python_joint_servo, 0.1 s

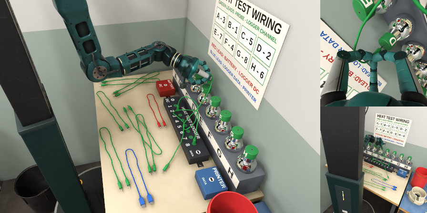R joints -1 1 95 -73 -63 -54, 549 -135 236, 76 -32 -57, 13 93 -35, 0, tips 0 -10 138, 4 2 135, -9 5 138. Torso joints 837. Base. Camera -55 -745 797, 39 65 -65, 86 -51 1
arm.servo_j([-0.016, 0.014, 1.659, -1.275, -1.093, -0.940])
arm.gripper.move(0.000)
arm.move_thumb(0.000, -0.010, 0.138)
arm.move_index(0.004, 0.002, 0.135)
arm.move_middle(-0.009, 0.005, 0.138)
torso.move(0.837)
base.move(0.000, 0.000, 0.000)

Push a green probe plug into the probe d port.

arm.servo_j([-0.016, 0.013, 1.687, -1.261, -1.101, -0.970])
arm.gripper.move(0.020)
arm.move_thumb(0.000, 0.013, 0.118)
arm.move_index(-0.018, -0.010, 0.111)
arm.move_middle(0.017, -0.010, 0.109)
